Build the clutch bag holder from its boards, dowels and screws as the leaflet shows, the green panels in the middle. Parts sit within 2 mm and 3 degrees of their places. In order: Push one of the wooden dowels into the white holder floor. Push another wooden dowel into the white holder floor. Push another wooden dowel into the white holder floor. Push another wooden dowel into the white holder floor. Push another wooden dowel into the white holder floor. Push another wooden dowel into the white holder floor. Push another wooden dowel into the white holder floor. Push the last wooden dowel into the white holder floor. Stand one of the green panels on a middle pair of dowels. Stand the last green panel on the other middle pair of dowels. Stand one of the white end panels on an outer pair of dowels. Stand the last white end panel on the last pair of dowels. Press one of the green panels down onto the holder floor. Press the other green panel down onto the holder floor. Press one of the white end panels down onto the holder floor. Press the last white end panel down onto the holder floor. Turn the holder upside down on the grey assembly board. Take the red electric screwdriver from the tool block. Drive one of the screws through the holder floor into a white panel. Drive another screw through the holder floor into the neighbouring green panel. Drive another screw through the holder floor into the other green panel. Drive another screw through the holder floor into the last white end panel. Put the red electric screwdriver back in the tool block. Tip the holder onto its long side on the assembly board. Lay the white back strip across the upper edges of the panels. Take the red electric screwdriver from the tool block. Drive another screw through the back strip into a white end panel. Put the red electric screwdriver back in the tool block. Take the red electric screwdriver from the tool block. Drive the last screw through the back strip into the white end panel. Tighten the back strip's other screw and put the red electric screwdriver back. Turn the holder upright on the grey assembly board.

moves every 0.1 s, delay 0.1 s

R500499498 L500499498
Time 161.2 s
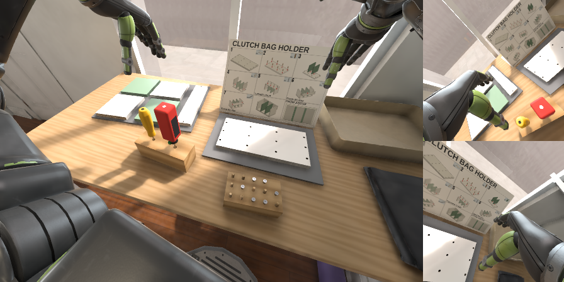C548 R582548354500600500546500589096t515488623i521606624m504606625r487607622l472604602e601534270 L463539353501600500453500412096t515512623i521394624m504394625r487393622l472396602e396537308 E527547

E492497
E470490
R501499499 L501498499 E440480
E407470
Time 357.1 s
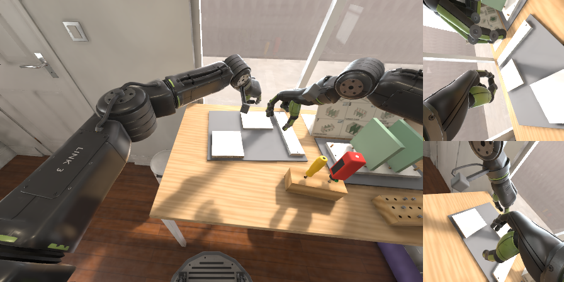C548 R558585351488599503456492589056t515511625i523582625m506582625r490540566l479539559e627543272 L535590390479581555404493473000t532422594i529390621m505460564r490463559l478463555e463550313 E500547

B496534523
B497524516
B498514510
hold
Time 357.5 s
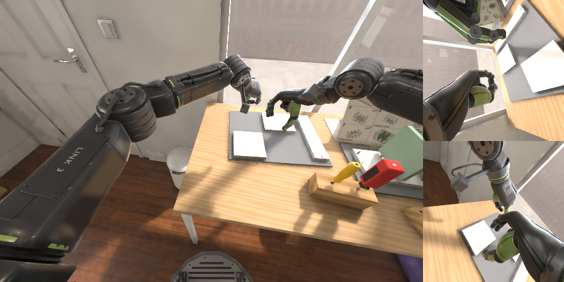C548 R559585352489599503456492589056t515511625i523582625m506582625r490540566l479539559e629543271 L536590390479581555404493473000t532422594i529390621m505460564r490463559l478463555e465550313 E500547

hold
hold
R499499499
hold
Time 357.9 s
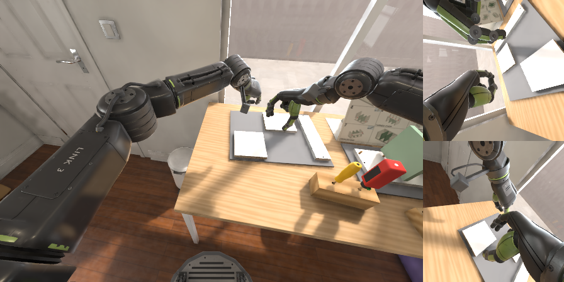C548 R558585352488599503456492589056t515511625i523582625m506582625r490540566l479539559e625543272 L535591390479581555404493473000t532422594i529390621m505460564r490463559l478463555e461550313 E500547

hold
hold
hold
hold
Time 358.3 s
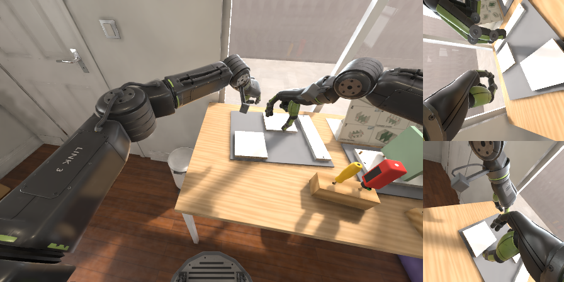C548 R558585352488599503455492589056t515511625i523582625m506582625r490540566l479539559e626543272 L535590390479581555404493473000t532422594i529390621m505460564r490463559l478463555e462550313 E500547

R501504502501498501500 L497504497497498498500
R502511507501496503500 L492510496494497496500
R504523514501495504500 L487520494491496495500
R507532521502494505500 L483530491488495494500
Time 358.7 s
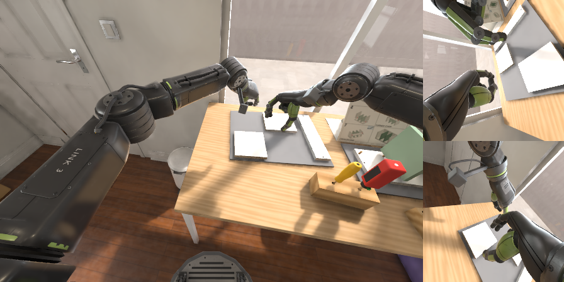C548 R558589354485599503452490587056t515511625i523582625m506582625r490540566l479539559e626545272 L533594389480585549404495471000t532422594i529390621m505460564r490463559l478463555e460552313 E500547

R509537525502493506500 L481535490488494493500
R509538525502494506500 L481536489488494493500
R509538525503494505500 L481535489489495493500
R510538525503494505500 L481535488489495494500e484520498
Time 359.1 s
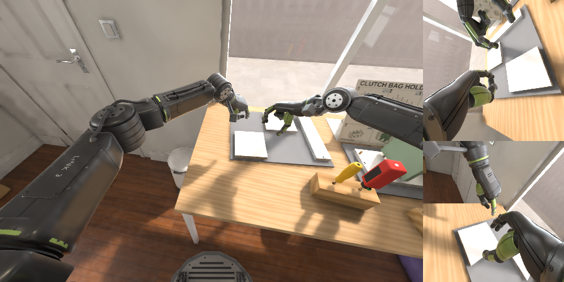C548 R563608367475597504444483581056t515511625i523582625m506582625r490540566l479539559e623556279 L525612384487595529407499463000t532422594i529390621m505460564r490463559l478463555e450563314 E500547

R510539525502494505500 L481536488489495494500e486520497
R509539525502494505500 L481536489489494494500e488522496
R509537524503493505500 L481536490488494493500e490523495
R508534522503493505500 L482533491488495493500
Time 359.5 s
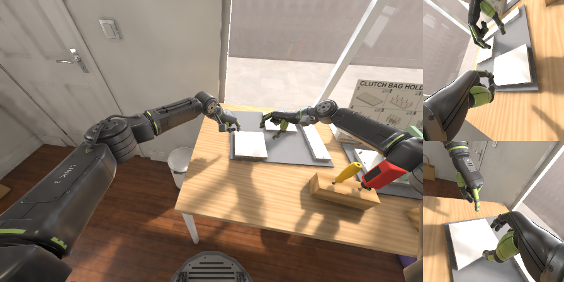C548 R567625378467594503438476575056t515511625i523582625m506582625r490540566l479539559e613571288 L517629379495599511411500455000t532422594i529390621m505460564r490463559l478463555e443572312 E500547

R506524515503495504500 L486522493490495495500
R503513507502497503500 L493511495493497496500
R502504502 L497504496497498498500
L499500497
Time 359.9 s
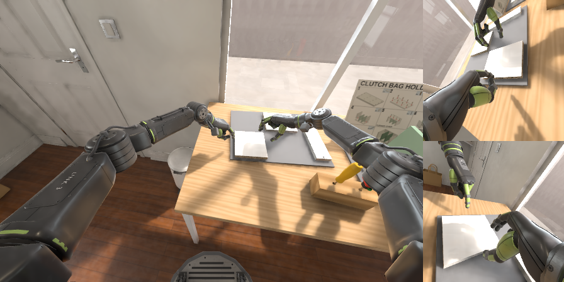C548 R569633383461592504436470571056t515511625i523582625m506582625r490540566l479539559e604578293 L514636376500600500413500451000t532422594i529390621m505460564r490463559l478463555e442577310 E500547

L499498499500500500500
hold
L499499499
hold
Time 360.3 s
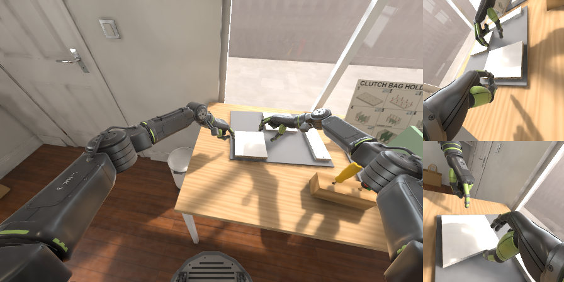C548 R569633383462592504436471571056t515511625i523582625m506582625r490540566l479539559e604578293 L514636377500600500413500451000t532422594i529390621m505460564r490463559l478463555e442577310 E500547

hold
R499497498
hold
hold
hold
